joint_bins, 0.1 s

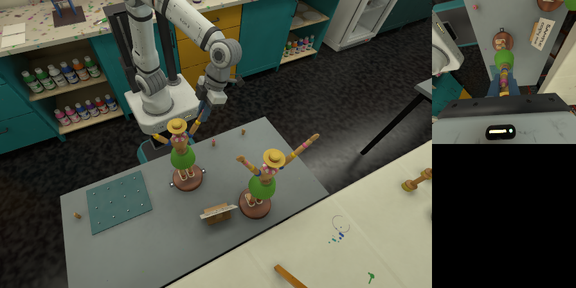R joints -18 5 102 -20 82 116, 470 51 1110, -2 -36 -93, 100 -7 0, 16. Torso joints 425. Base. Camera 924 -171 1662, -49 30 -82, 51 86 1

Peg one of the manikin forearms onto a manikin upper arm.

128 128 128 128 128 128 0 128 128 128 128
